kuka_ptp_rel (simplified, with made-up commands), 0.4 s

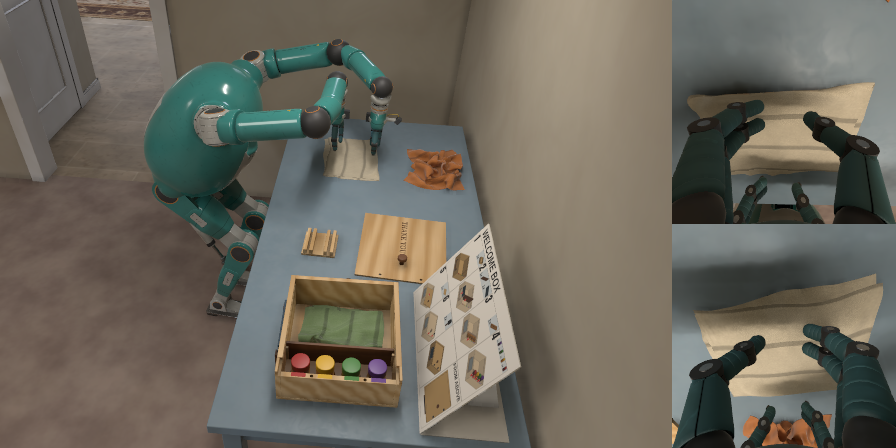R joints 130 39 -78 102 101 -89 1, 443 33 63, 3 -1 -100, 0 100 -1, 41, tips 0 -30 146, 12 29 147, -12 28 147. L joints 132 40 -88 72 -73 88 -31, 583 32 63, -3 2 -100, 0 -100 -2, 43, tips 0 31 145, 12 -30 147, -12 -29 147. Torso joints 327. Base. Camera 649 -1682 1090, -9 77 -63, 99 14 4

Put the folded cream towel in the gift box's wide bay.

R: PTP_REL {A1 -3.15, A2 -0.21, A3 -1.70, A4 1.88, A5 -4.01, A6 2.79, A7 1.72}
R: GRIP(41.3)
L: PTP_REL {A1 -2.78, A2 0.96, A3 -0.85, A4 3.85, A5 -2.01, A6 -3.27, A7 2.02}
